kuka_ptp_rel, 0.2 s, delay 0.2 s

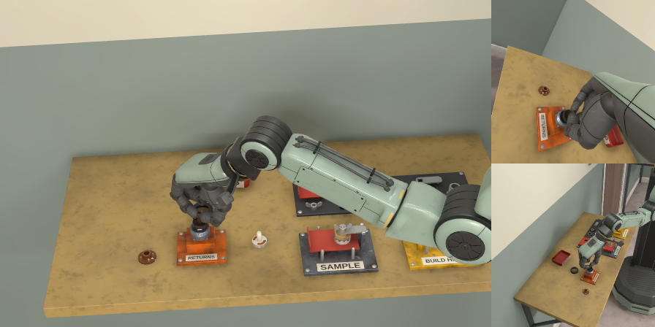R joints 33 22 87 -9 -68 13, 634 -369 68, 6 -6 -100, 70 -71 8, 0, tips 22 41 128, 25 65 130, 8 53 84, -13 49 75. Torso joints 681. Camera 703 738 1094, -11 -77 -63, -98 18 -4

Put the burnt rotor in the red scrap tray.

PTP_REL {A1 4.28, A2 1.70, A3 -2.98, A4 1.89, A5 1.62, A6 -2.68}
SET_ring({ring_x 0.0, ring_y 1.0, ring_z -1.1})
